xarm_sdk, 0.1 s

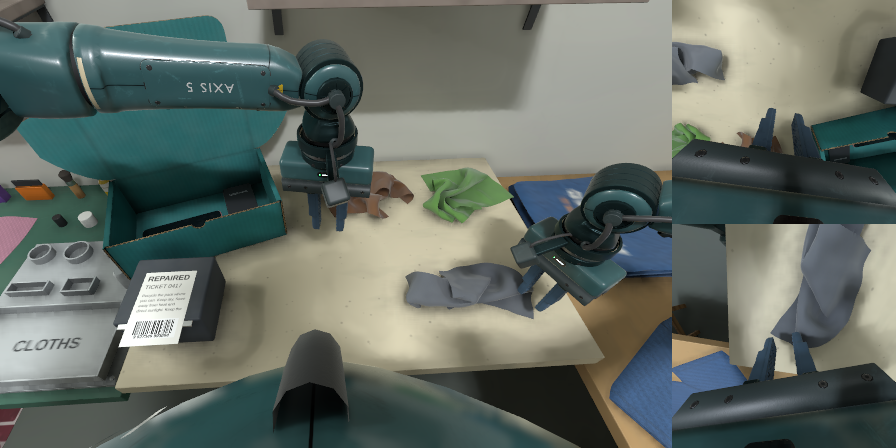R 352 -332 42, 0 0 -100, 91 42 0, 24. L 436 -11 143, 1 1 -100, 17 99 1, 24. Base. Head -3 48. Camera 108 -5 498, 67 -4 -74, -5 -100 0
right.set_servo_cartesian([351.8, -331.6, 42.1, -179.8, 0.2, 114.5])
right.set_gripper_position(185)
left.set_servo_cartesian([435.6, -11.0, 142.6, 179.5, 0.4, 170.3])
left.set_gripper_position(185)
base.move(0.0, 0.0, 0.0)
head.move(-3.1, 48.0)

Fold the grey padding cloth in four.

right.set_servo_cartesian([352.2, -331.1, 39.3, -179.8, 0.1, 113.9])
left.set_servo_cartesian([432.4, -14.8, 142.6, 179.7, 0.5, 169.7])
